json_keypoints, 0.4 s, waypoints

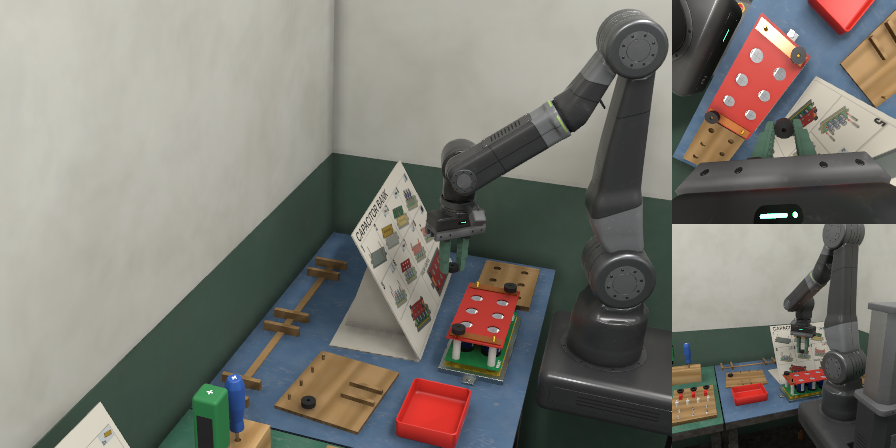R 373 19 959, 0 1 -100, 74 67 0, 26. Base. Camera 108 1512 1766, 29 -85 -43, -94 -33 2
{"arm": {"points": [373.4, 17.8, 1078.7, 356.4, 3.2, 958.6, 390.4, 34.0, 958.8]}, "base": [0.0, 0.0, 0.000]}

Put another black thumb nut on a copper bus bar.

{"arm": {"points": [340.2, -69.6, 1045.8, 337.1, -79.3, 925.8, 343.0, -60.2, 925.8]}, "base": [-0.2, 0.2, 0.000]}
